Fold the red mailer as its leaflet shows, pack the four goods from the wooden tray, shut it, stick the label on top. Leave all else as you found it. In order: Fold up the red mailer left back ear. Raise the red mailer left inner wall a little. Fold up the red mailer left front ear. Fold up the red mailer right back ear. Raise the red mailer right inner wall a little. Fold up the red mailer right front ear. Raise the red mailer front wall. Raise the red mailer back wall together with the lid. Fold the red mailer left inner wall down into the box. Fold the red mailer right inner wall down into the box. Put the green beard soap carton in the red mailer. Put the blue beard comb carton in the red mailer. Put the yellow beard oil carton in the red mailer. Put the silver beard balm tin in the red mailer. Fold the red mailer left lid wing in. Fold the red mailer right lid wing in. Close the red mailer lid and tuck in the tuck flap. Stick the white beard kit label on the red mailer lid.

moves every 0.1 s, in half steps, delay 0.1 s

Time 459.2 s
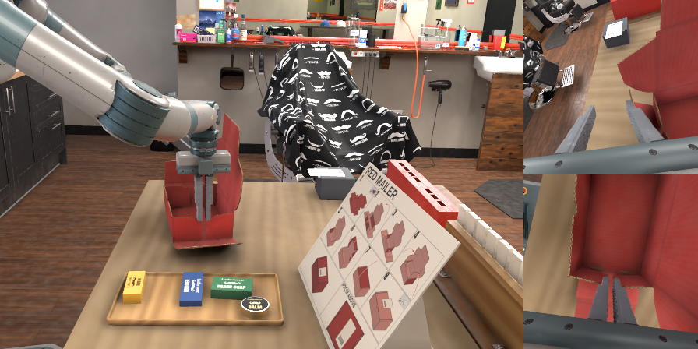C519 R468636558500600499596500526009e446552478 L456618640564569535525524406061e371561693

L528486395491500498500e557528428
L524510406478500494500e526532446
L521532420468500492500e498534468
L515552440459500488500e470534492
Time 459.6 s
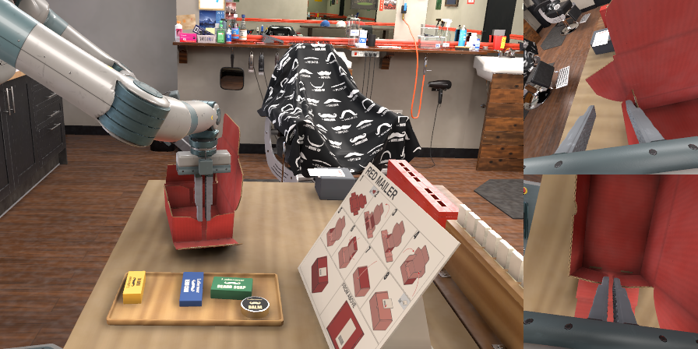C519 R468636558500600500596500526009e446552478 L461616624565569531526518405061e382566681

L511564455455500489500
L508570470455500487500
L506572476459502490500
L502572481
